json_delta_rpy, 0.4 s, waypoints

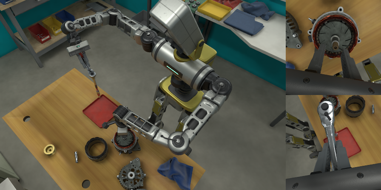R 367 -387 378, 11 64 -76, 98 -18 -1, 13. L 419 -27 166, 1 0 -100, -64 -77 -1, 33. Base. Camera 655 383 1176, -39 -43 -82, -74 68 0

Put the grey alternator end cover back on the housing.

{"right": {"position": {"x": 0.1, "y": 0.5, "z": 2.0}, "rotation": {"roll": 0.1, "pitch": -0.1, "yaw": 0.0}, "grip": 0.00}, "left": {"position": {"x": 39.8, "y": 60.2, "z": 28.1}, "rotation": {"roll": -1.7, "pitch": -7.9, "yaw": 0.5}}}
